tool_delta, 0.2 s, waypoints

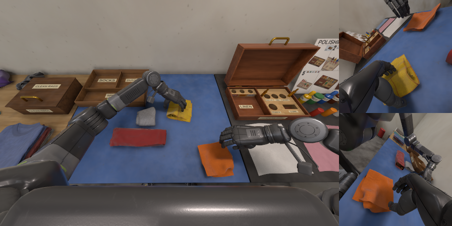R 250 471 143, -13 99 2, -98 -14 17, 34, tips 15 22 124, 21 71 125, 4 71 125, -12 72 121, -27 73 110. L 26 534 382, 4 100 0, -99 4 16, 85, tips 15 3 124, 21 -96 125, 4 -96 125, -13 -97 122, -28 -97 106. Base. Head 0 54. Camera 552, 0 84 55, 100 0 0

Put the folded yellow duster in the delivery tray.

R500500500500500500501t500500500i500500500m500500500r500500500l500500500 L500499501500499500499t500500500i500500500m500500500r500500500l500501500 B500500500
